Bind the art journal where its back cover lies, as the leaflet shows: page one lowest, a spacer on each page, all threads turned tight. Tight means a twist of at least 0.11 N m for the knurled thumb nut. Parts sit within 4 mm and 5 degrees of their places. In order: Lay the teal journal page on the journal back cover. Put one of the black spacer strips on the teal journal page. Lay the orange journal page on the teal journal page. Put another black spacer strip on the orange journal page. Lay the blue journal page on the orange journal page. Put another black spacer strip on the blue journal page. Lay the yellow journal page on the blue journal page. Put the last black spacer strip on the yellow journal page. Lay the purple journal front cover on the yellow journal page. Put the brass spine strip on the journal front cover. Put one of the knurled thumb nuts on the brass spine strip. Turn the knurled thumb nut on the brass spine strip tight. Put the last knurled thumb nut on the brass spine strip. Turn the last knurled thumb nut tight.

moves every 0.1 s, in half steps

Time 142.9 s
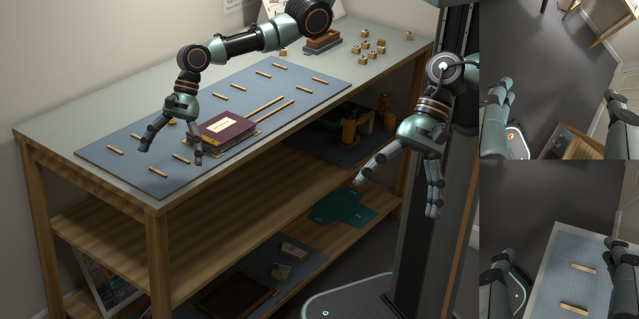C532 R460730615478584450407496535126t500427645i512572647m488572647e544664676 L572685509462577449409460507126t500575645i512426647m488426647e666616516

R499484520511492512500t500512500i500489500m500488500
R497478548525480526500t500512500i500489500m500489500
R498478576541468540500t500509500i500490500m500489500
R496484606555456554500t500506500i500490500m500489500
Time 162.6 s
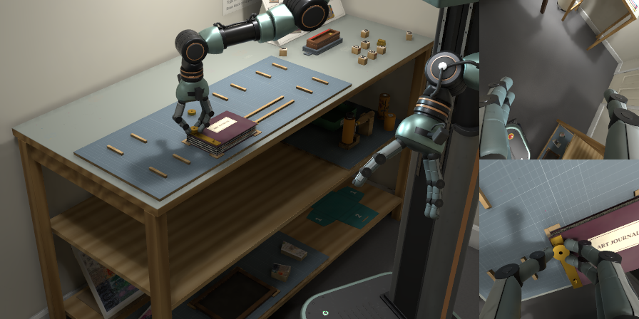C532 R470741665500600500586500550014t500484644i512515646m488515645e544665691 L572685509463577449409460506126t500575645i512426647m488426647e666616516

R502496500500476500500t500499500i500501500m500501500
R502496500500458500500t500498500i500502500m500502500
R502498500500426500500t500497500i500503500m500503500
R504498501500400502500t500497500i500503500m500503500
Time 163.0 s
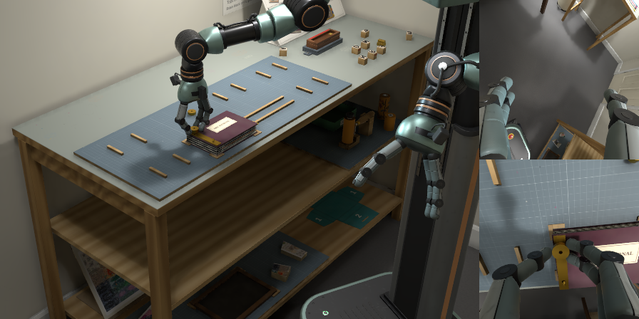C532 R470740665500600500561500579020t500481645i512519646m488518646e544665691 L572685509463577449409460506126t500575645i512426647m488426647e666616516

R504498501500388502500m500503500
R504498501500382500500m500501500
R502498502500384500500t500499500i500502500m500501500
R504498503500382500500t500498500m500501500
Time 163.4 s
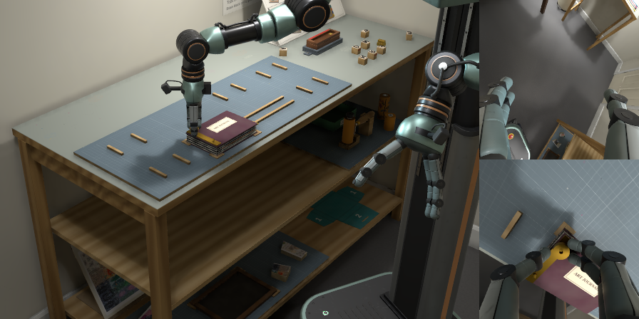C532 R471740665500600500484500599024t500479645i512521646m488520646e544665691 L572685509463577449409460506126t500575645i512426647m488426647e666616516

R504498503500384500500i500502500m500502500
R504498503500384500500
R503500505500384500500t500499501m500502501
R501500504500382500500
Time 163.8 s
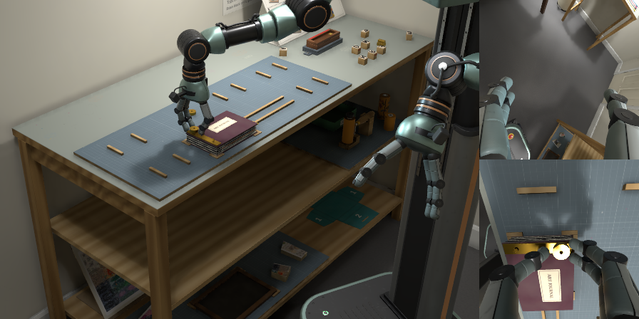C532 R471740665500600500417500555028t500477645i512522646m488522646e545666691 L572685509463577449409460506126t500575645i512426647m488426647e666616516

R501498504500384500500
R501498504500382500500
R501498504500382500500
R499498504500384500500
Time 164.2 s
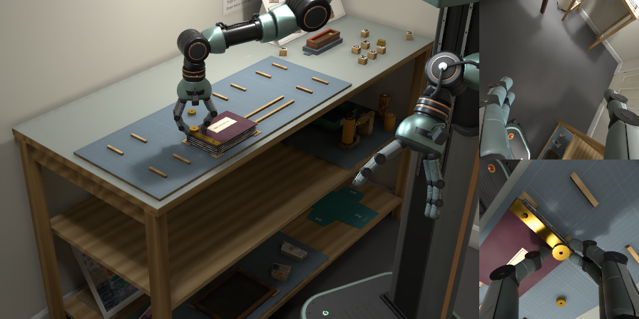C532 R471740665500600500401500486028t500477646i512522646m488523647e545666692 L572685509463577449409460506126t500575645i512426647m488426647e666616516

R499498504500384500500
R499498504500382500500
R499500504500382500500
R499500504500384500500
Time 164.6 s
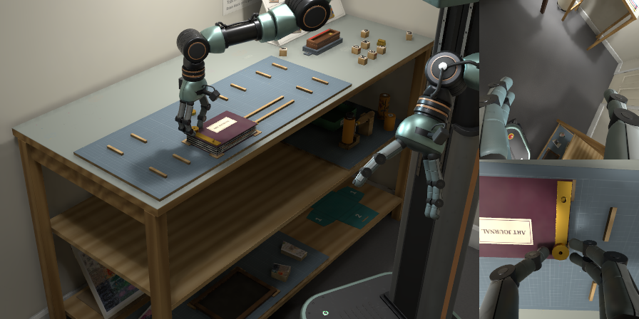C532 R471740666500600500452500412028t500477646i512522646m488523647e545665692 L572685509463577449409460506126t500575645i512426647m488426647e666616516

R500498502500384500500
R498498502500386500500
R498498502500382500500
R498498500500382500500
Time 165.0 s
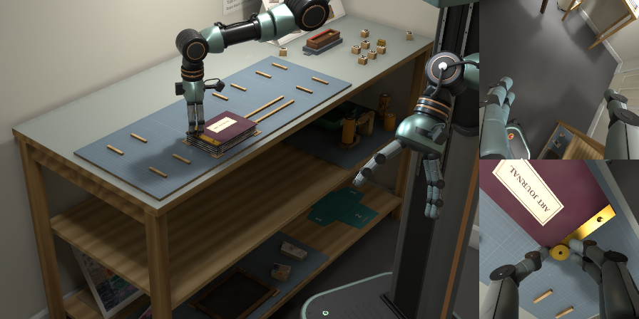C532 R471740666500600500532500405028t500477646i512522646m488523647e544665692 L572685509463577449409460506126t500575645i512426647m488426647e666616516

R500498500500382500500
R500498500500384500500
R500498500500384500500
R500498500500384500500
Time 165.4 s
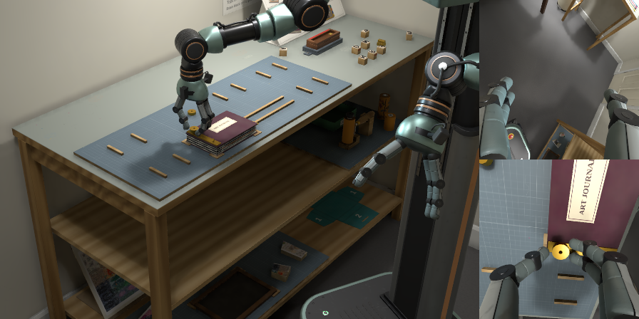C532 R470740665500600500591500458028t500477646i512522646m488523647e544665691 L572685509463577449409460506126t500575645i512426647m488426647e666616516

R502500500500382500500
R502500500500390500500
R502498500500428502500
R502498500500472502500
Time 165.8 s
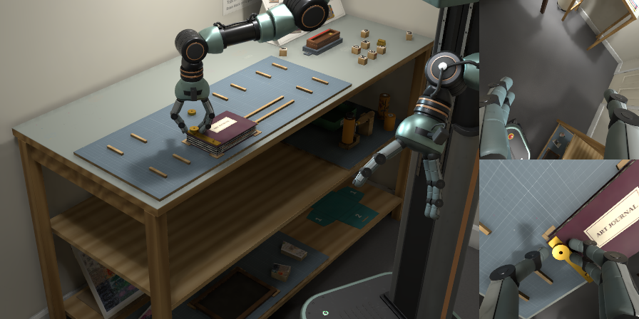C532 R470740665500600500598500519028t500477646i512522646m488523647e544665691 L572685509463577449409460506126t500575645i512426647m488426647e666616516

R502498500500494500500
hold
hold
R502500502498504500500t500505500i500496500m500495500
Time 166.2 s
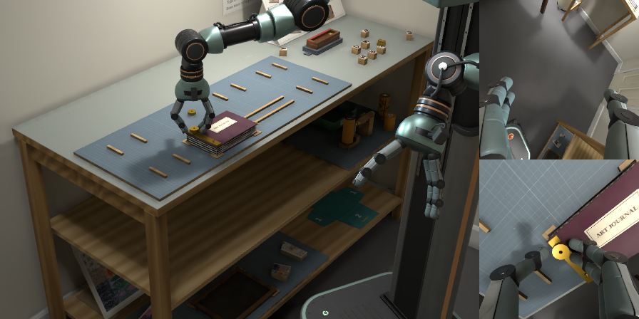C532 R470740665500600500598500520028t500477646i512522646m488523647e544665691 L572685509463577449409460506126t500575645i512426647m488426647e666616516

R502500502498506500500t500511500i500489500m500489500
R502500502500508500500t500506498i500496499m500495499
R502498502500512500500t500503500i500498500m500497500
R502498502500528500500t500506498i500496499m500496499
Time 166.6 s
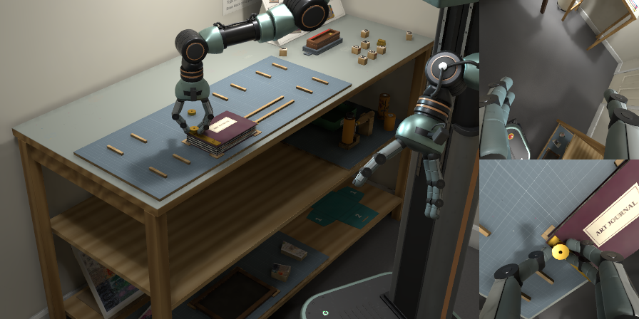C532 R470740665500600500599500514018t500482646i512518647m488517647e544665691 L572685509463577449409460506126t500575645i512426647m488426647e666616516

R502498502500548500500t500515494i500489496m500489496
R501498504500578500500t500522490i500483494m500483494
R501498504500606500500t500518492i500486495m500487495
R501498504500622500500
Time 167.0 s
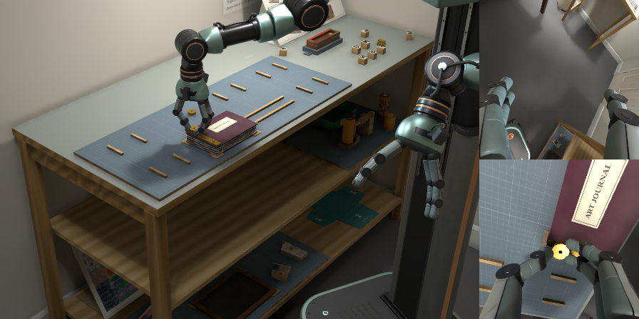C532 R470741665500600500589500454014t500484645i512517646m488514646e544665691 L572685509463577449409460506126t500575645i512426647m488426647e666616516

R503498505500624500500t500519491i500485494m500487495
R504498503500622500500t500521490i500483493m500486494
R504498503500624500500t500523488i500481492m500484493
R504498503500626500500t500523489
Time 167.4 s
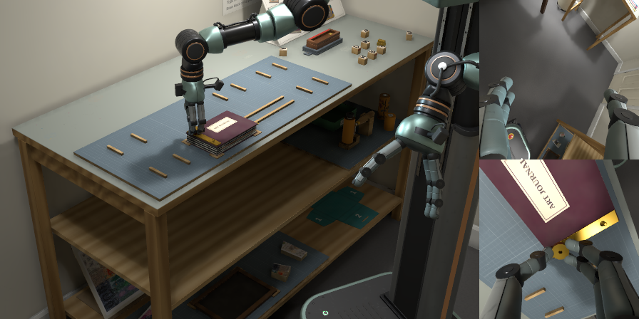C532 R470741666500600500522500402014t500484645i512517646m488514646e544665692 L572685509463577449409460507126t500575645i512426647m488426647e666616516

R506498501500626500500
R506498501500622500500
R506498499500622500500
R504498499500624500500
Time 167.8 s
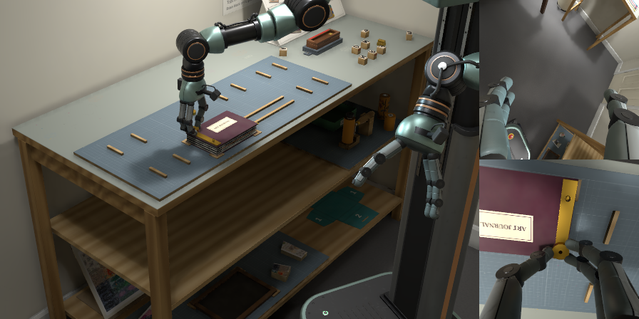C532 R471741666500600500440500420014t500484645i512517646m488514646e544665692 L572685509463577449409460507126t500575645i512426647m488426647e666616516

R505498497500626500500
R505496497498626500500
R503496496498624500500
R503498496500622500500
